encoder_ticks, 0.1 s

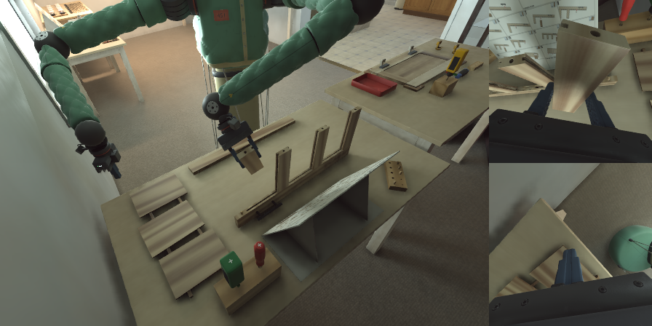R joints 58 74 -81 105 76 -72 -59, 654 -527 111, 0 0 -100, -100 -3 0, 0. L joints 96 14 -120 103 61 -90 -75, 762 -1 218, 46 44 -77, 27 -90 -35, 55. Torso joints 829. Base. Camera 1365 -35 782, -72 2 -69, 9 99 -7
2712,2885,1130,3241,2910,1231,1380,0,3144,2210,686,3219,2737,1027,1197,55,829,0,0,2048

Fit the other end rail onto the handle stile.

2711,2885,1130,3240,2909,1232,1380,0,3134,2189,683,3183,2670,1026,1272,44,830,0,0,2048
